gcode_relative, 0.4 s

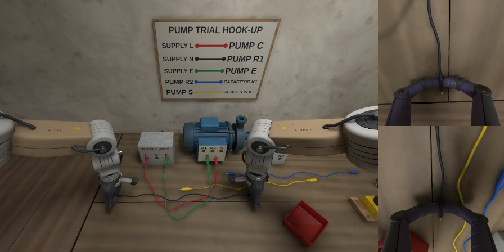R 416 -234 786, 0 -15 -99, 100 0 0, 4, tips 0 -11 128, 0 10 129. L 413 269 786, 0 15 -99, -100 0 0, 4, tips 0 11 128, 0 -10 129. Base. Head 0 40. Camera 104 0 1392, 76 0 -65, 0 -100 0

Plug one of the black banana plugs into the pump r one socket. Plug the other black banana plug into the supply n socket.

T1 G91 G1 X-3.2 Y5.7 Z43.4 A0.0 B0.1 C1.2 S0.0
T1 M100 (thumb) 0.0 -8.9 7.8
T1 M100 (index) 0.0 11.8 12.2
T2 G91 G1 X-3.0 Y-5.9 Z43.2 A-0.1 B-0.1 C-1.3 S0.0
T2 M100 (thumb) 0.0 6.7 6.4
T2 M100 (index) 0.0 -9.2 10.6
